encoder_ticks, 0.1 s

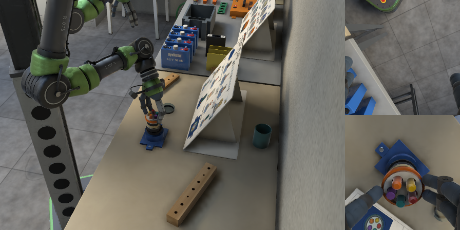R joints -30 -32 122 -40 -98 -82, 257 -199 958, 0 -1 -100, -33 94 -1, 52, tips 0 -35 145, 12 34 146, -12 34 146. L joints 31 -16 126 -42 -105 -104, 272 420 1042, 0 0 -100, -51 86 0, 126, tips 0 75 145, 12 -74 147, -12 -74 147. Torso joints 813. Base. Camera 35 -1206 1802, 22 74 -64, 96 -28 0
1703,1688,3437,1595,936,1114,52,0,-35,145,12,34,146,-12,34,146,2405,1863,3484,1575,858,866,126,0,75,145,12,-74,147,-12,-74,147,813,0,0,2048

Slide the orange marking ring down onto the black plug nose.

1703,1691,3416,1597,952,1125,37,0,-30,145,12,31,146,-12,30,146,2405,1863,3484,1575,858,866,126,0,75,145,12,-74,147,-12,-74,147,813,0,0,2048
